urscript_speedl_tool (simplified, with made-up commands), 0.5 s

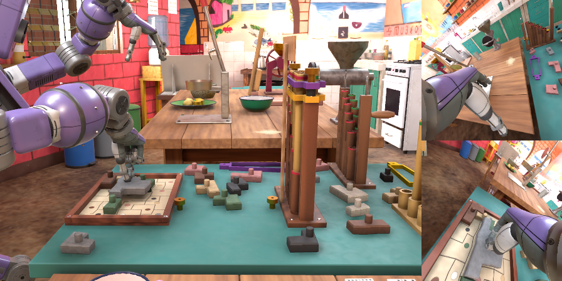R -208 310 978, 3 100 -1, 19 0 98, 1, tips 15 36 124, 16 59 125, 6 44 63, -10 42 56. L -206 34 1334, 0 100 0, -88 0 -47, 96, tips 15 12 123, 21 -106 124, 4 -106 125, -13 -107 122. Base. Camera 1128, 0 22 97, 100 1 0

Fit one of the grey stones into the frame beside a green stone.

right: speedl(in_tool([0.001, 0.000, 0.024, 0.00, 0.00, 0.00]), a=5)
right: rq_move(255)
right: set_thumb([0.000, 0.000, 0.000])
right: set_index([0.000, 0.000, 0.000])
right: set_middle([0.000, 0.000, 0.000])
right: set_ring([0.000, 0.000, 0.000])
left: speedl(in_tool([0.000, 0.000, 0.000, 0.00, 0.00, 0.00]), a=5)
left: rq_move(0)
left: set_thumb([0.000, 0.000, 0.000])
left: set_index([0.000, 0.000, 0.000])
left: set_middle([0.000, 0.000, 0.000])
left: set_ring([0.000, 0.000, 0.000])
set_base([0.000, 0.000, 0.000])
